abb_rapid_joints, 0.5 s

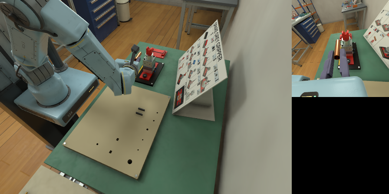R joints 13 35 22 125 57 83 -1, 445 223 160, -11 98 -16, 99 12 1, 15. Torso joints 522. Base. Camera 712 -303 602, -26 58 -77, 92 38 -2
MoveAbsJ [12.8,35.2,22.4,125.4,56.9,82.8,-1.2], vmax, fine, tool0;
g_MoveTo 14.8;
Set_torso [522.1];
Set_base [0.0,0.0,0.0];

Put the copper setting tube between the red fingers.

MoveAbsJ [10.9,38.5,26.9,132.1,74.2,84.4,-15.0], vmax, fine, tool0;
g_MoveTo 0.0;
Set_base [0.0,-0.2,0.0];
